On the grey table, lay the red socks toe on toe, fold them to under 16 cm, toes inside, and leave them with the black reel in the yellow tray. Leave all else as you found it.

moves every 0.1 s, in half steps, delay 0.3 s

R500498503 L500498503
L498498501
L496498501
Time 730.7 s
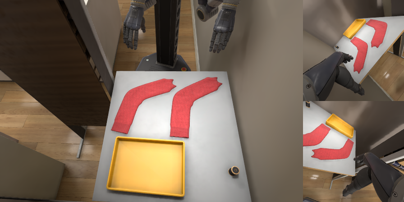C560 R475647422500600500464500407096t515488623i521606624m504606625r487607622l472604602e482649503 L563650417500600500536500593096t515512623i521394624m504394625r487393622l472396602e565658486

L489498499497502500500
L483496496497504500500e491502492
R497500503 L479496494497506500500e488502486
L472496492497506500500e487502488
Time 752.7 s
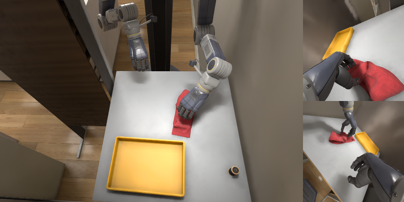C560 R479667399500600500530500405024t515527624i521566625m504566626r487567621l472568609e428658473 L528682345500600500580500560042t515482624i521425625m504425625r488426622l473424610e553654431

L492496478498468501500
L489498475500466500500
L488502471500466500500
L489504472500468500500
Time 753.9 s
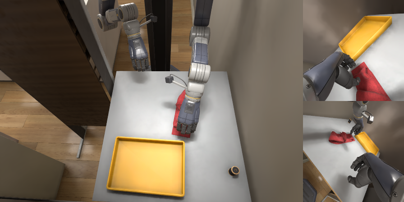C560 R479667399500600500530500405024t515527624i521566625m504566626r487567621l472568609e428658473 L521682328500600500530500595040t515481624i521426625m504425625r488425622l473424610e546651425

L500518503
L500510503
hold
hold
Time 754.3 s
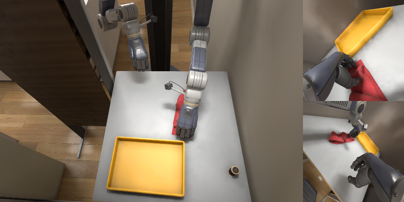C560 R479667399500600500530500405024t515527624i521566625m504566626r487567621l472568609e428658473 L521691327500600500530500596040t515481624i521426625m504425625r488425622l473424610e546651427

R500500500
hold
Lt500499500
Lt500498501i500499501
hold
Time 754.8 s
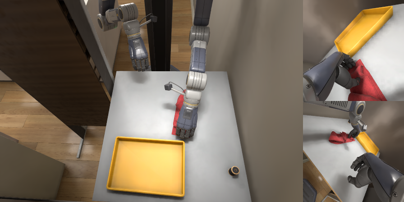C560 R479667399500600500530500405024t515527624i521566625m504566626r487567621l472568609e428658473 L521691327500600500530500596041t515481624i521426625m504426625r488425622l473424610e546651427

Lt501498501
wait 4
Li501500499
Lt501498499
hold
hold
Li499500500
L500506503
Lt501496500i499502500m500503500r500504500l500501500
L501506504t500495500i500504500m500505500r500505500l500503500
L502506506r500505500
L502506509i500503500m500505500r500505500l500503500
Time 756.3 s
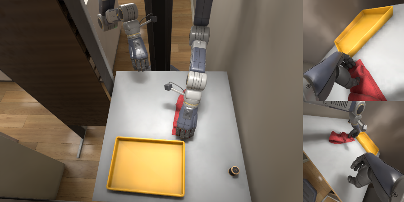C560 R479667399500600500530500405024t515527624i521566625m504566626r487567621l472568609e428658473 L521692327500600500530500596040t515481624i521426625m504426625r488425622l473424610e546651426

L502506509t500496500i500503500m500505500r500505500l500503500
L502506509i500503500m500505500r500505500l500504500
L504506510t500497500i500503500m500505500r500505500l500504500
Lt501496500i500503500m500505500r500505500l500505500
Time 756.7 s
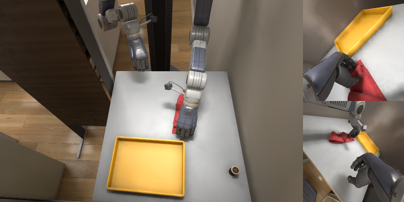C560 R479667399500600500530500405024t515527624i521566625m504566626r487567621l472568609e428658473 L521692328500600500530500596031t515477624i521430625m504432625r488432622l472427610e546652427

L504506507i500503500m500505500r500505500l500505500
L504506510t500497500i500503500m500505500r500506500l500506499
L504506510t500497500i500503500m500505500r500506500l500506499
L502506509t500497501i500503501m500505500r500506500l500506500
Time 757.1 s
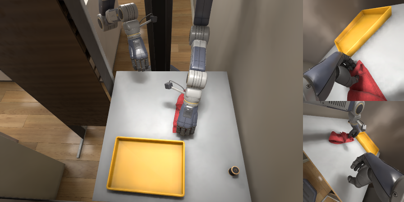C560 R479667399500600500530500405024t515527624i521566625m504566626r487567621l472568609e428658473 L521692329500600499530500596023t515473624i521433625m504438625r488438622l472432610e547652428

L504506510i500503501m500505500r500506500l500505500
L504506510t500497501i500504501m500505500r500506500l500505500
L504506510t500496500i500506500m500506500r500506500l500505500
L505494512t500495500i500507499m500506499r500506499l500505500
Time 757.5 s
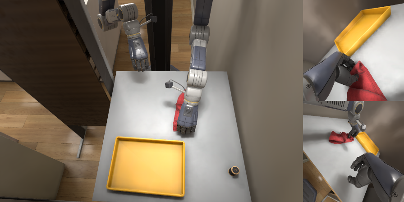C560 R479667399500600500530500405024t515527624i521566625m504566626r487567621l472568609e428658473 L522691330500600499530501596014t515469624i521437625m504443626r488445622l472440609e547653429

L507478518t500495500i500508499m500507499l501505500
L508456522t500493500i500507500m500507499l501505500
L511438528t500492499i500506500l501505500
L514434538500502500500t500496499i500508499l500503500
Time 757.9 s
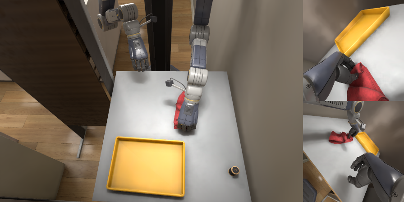C560 R479667399500600500530500405024t515527624i521566625m504566626r487567621l472568609e428658473 L522690332500600500530500596006t515466625i521443626m504448626r487452622l472446609e547653430

L518436545498506501500t501487496m501505497
L523446557498508501500t502473490i499513494m501509495
L528462566498510501500t504461483i498519492m502512494
L530486572498510501500t505459480i497521490m502513493
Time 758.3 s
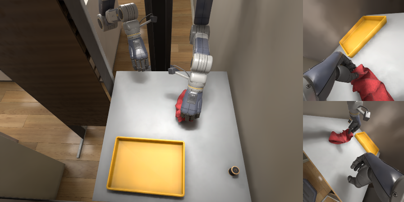C560 R479667399500600500530500405024t515527624i521566625m504566626r487567621l472568609e428658473 L525677338500600499531501595003t515467626i521448626m503450627r487453621l473451609e548655433

L529508573498510501500
L525524566498508501500t505459480i498522490
L523534554500506500500
L518540542
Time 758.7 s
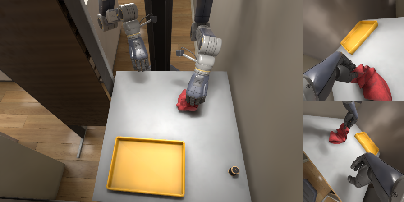C560 R479667399500600500530500405024t515527624i521566625m504566626r487567621l472568609e428658473 L531671353499600497537503593000t515464626i522448626m502450627r487453621l472451609e550658442

L515542535
L511538528i498524489
L507530520
L505518512
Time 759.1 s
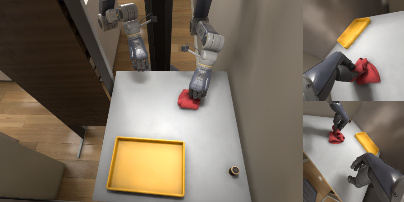C560 R479667399500600500530500405024t515527624i521566625m504566626r487567621l472568609e428658473 L536679364499600497541504591000t515463625i520447626m501450627r487453621l472451609e551661457

hold
hold
hold
hold
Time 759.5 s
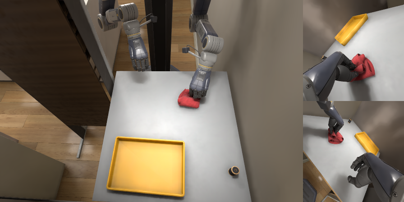C560 R479667399500600500530500405024t515527624i521566625m504566626r487567621l472568609e428658473 L537685367499600497541504591000t516463626i522447626m501450627r487453621l472451609e551661464

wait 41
L500498503t503465483i497520491m503510494r500498501l500498500
Lt501483492i498505496m502499497r499489501l499493501
L500498503t500506499i499489500m502483501r498479502l499481501
L501494502t499515500i499485500m502483500r499477501l500482500
L500482500t499518500i500483499m502486499r501490499
L497470500m502489498r502494498l501493499
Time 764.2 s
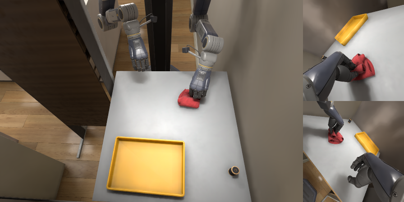C560 R479667399500600500530500405024t515527624i521566625m504566626r487567621l472568609e428658473 L537685367499600497541503591000t515462625i521445626m502447626r487448622l472447610e551661464

L490458498500502500500t500504500i500496499m501495499r501498499l501495499
L482454494502502499500m500498500
L475466493504502499500t500498500i500502500l500498500
L474482491506502498500
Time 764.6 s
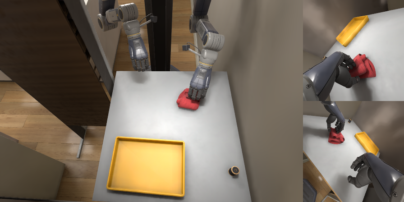C560 R479667399500600500530500405024t515527624i521566625m504566626r487567621l472568609e428658473 L537680367499600497541503591035t515478624i521428625m504430625r488431621l472430609e551661462

L483492493503502497500m500501500
L494496500
hold
hold
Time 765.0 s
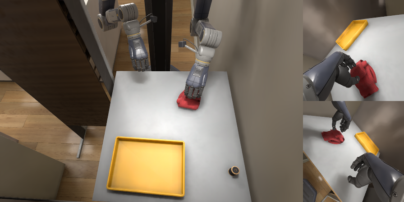C560 R479667399500600500530500405024t515527624i521566625m504566626r487567621l472568609e428658473 L532674365500600500542500591033t515477624i521429625m504429625r487429622l472427609e551661455

hold
hold
hold
hold
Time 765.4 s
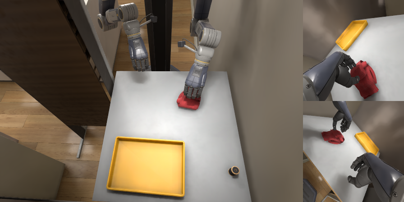C560 R479667399500600500530500405024t515527624i521566625m504566626r487567621l472568609e428658473 L532673365500600500543500590032t515477624i521430625m504430625r487429622l472427609e551661454

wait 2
Lt500501500i500499500m500499500r500499500l500499500
L499506498t500510500i500491500m500490500r500491500l500491500
L499512496t500518500i500482500m500484500r500486501l500482500
L499516496t500524500i500476500m500480501r500479500l500478497
L499518496t501523500i500475500m500477501r500478500l500480493
L499528498t501519499m500479500r500478499l501489495
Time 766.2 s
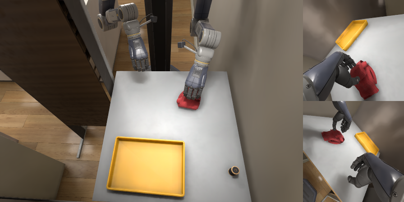C560 R479667399500600500530500405024t515527624i521566625m504566626r487567621l472568609e428658473 L531675365500600500543500590042t515481625i521425625m504425625r487424622l472422610e551661454

L498538501t500512498m500486499l500493496
L500544503i500497499l499494497
L500546503
L501540502
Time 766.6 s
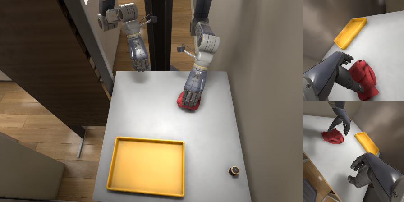C560 R479667399500600500530500405024t515527624i521566625m504566626r487567621l472568609e428658473 L531680364500600500543500590096t515508624i521397625m504397626r487397622l473401605e551661455

L501532502
L500518500
hold
hold
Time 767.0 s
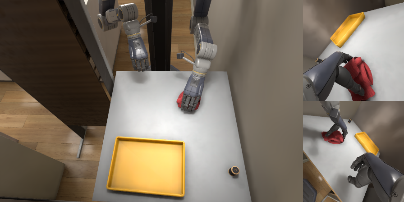C560 R479667399500600500530500405024t515527624i521566625m504566626r487567621l472568609e428658473 L531690364500600500543500590096t515513623i521394624m504394626r487393622l472396602e551661459

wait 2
Lt500492502i500508502m500508500r500508500l501506503
Lt500488501i500512501m500512499r500512500l501509505
Lt500488501i500513501m500511500r500512500
Lt500488500i500510499m500512500r500512500l500506503
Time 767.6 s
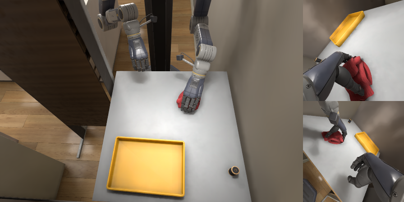C560 R479667399500600500530500405024t515527624i521566625m504566626r487567621l472568609e428658473 L531691364500600500543500590096t515513623i521394624m504394626r487394622l472396602e551661460

Lt500488500i500511500m500513500r500512500l500508503
Lt500488500i500511500m500512500r500512500l500509502
Lt500488500i500512500m500512500r500512500l500510501
Lt500489500i500510500m500506500r500506500l500512500
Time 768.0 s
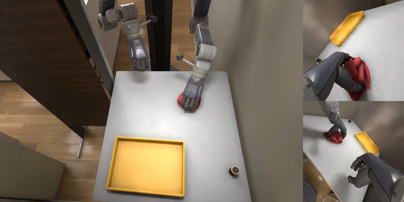C560 R479667399500600500530500405024t515527624i521566625m504566626r487567621l472568609e428658473 L531691364500600500543500590073t515498624i521410625m504409625r487409622l472405607e551661460

Lt500496500i500505500m500505500r500505500l500505500
Lt500497500i500503500m500504500r500504500l500505500
Lt500497500i500502500
Lt500501500i500501500m499500500r500503500l500504500
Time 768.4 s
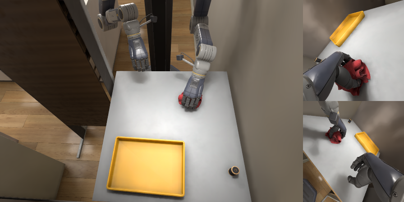C560 R479667399500600500530500405024t515527624i521566625m504566626r487567621l472568609e428658473 L531691364500600500543500590047t515484624i521423626m504422625r487421622l472420609e551661460

Lt501488498i500508499m500503499r500506500l500506500
Lt501476495i500514497m500507498r500506500l500506500
L500490500t502474494i500514497m501508498
L496476495t500485496m500506499r500505500l500505500
L492456491t499497500i500504500m500504500r500506500l500506500
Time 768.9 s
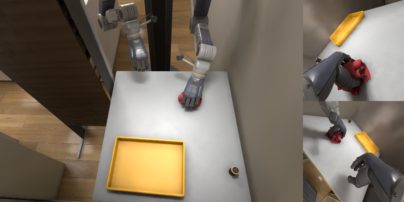C560 R479667399500600500530500405024t515527624i521566625m504566626r487567621l472568609e428658473 L531691364500600500543500590043t515483624i521426625m504424625r487426622l472424609e551661460

L488434486t498519504i500489502m500494502r500494500l500494500
L487432485t498521504i500487502m500492502r500491499
L493462492t498520502i500487501m500492501r500490499
L497490500t499507500i500497500m500498500r500497500
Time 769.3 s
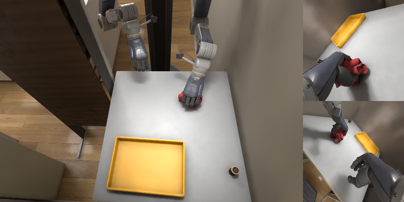C560 R479667399500600500530500405024t515527624i521566625m504566626r487567621l472568609e428658473 L530686362500600500543500590017t517466621i521435624m504432624r487432622l472431609e551661457

L500498503t500497500i500502500m500501500r500501500
Lt501494500
Lr500501500
hold
